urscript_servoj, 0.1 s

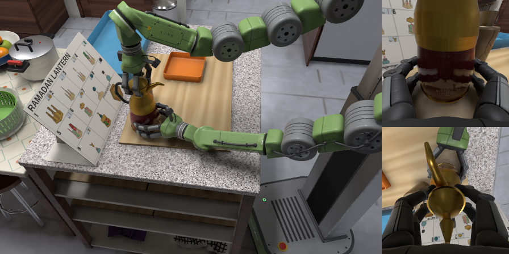R joints 3 65 -1 52 112 157 50, 691 -231 198, 0 0 -100, 51 86 0, 33, tips 18 -24 145, 18 25 146, -18 27 146, -18 -25 145. L joints -31 23 17 35 123 -16 -27, 682 -224 54, 72 -67 -14, -68 -73 1, 100, tips 18 58 147, 18 -58 147, -18 -59 147, -18 59 147. Torso joints 736. Base. Camera 652 572 879, -11 -65 -75, -98 19 -2
servoj([0.0524, 1.1295, -0.0150, 0.9131, 1.9599, 2.7350, 0.8771]) # right
rq_move(189) # right
set_thumb([0.018, -0.024, 0.145]) # right
set_index([0.018, 0.025, 0.146]) # right
set_middle([-0.018, 0.027, 0.146]) # right
set_ring([-0.018, -0.025, 0.145]) # right
servoj([-0.5412, 0.3995, 0.3015, 0.6137, 2.1416, -0.2724, -0.4631]) # left
rq_move(53) # left
set_thumb([0.018, 0.058, 0.147]) # left
set_index([0.018, -0.058, 0.147]) # left
set_middle([-0.018, -0.059, 0.147]) # left
set_ring([-0.018, 0.059, 0.147]) # left
set_torso([0.736])
set_base([0.000, 0.000, 0.0000])

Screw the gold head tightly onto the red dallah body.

servoj([0.0516, 1.1344, -0.0214, 0.9130, 1.9640, 2.7310, 0.9074]) # right
rq_move(219) # right
set_thumb([0.018, -0.006, 0.139]) # right
set_index([0.018, -0.002, 0.134]) # right
set_middle([-0.018, -0.002, 0.134]) # right
set_ring([-0.018, 0.001, 0.135]) # right
servoj([-0.5558, 0.3903, 0.2764, 0.6673, 2.1648, -0.2095, -0.5184]) # left
rq_move(83) # left
set_thumb([0.018, 0.028, 0.146]) # left
set_index([0.019, -0.005, 0.139]) # left
set_middle([-0.017, -0.004, 0.139]) # left
set_ring([-0.017, -0.003, 0.136]) # left
set_base([0.000, 0.000, 0.0001])
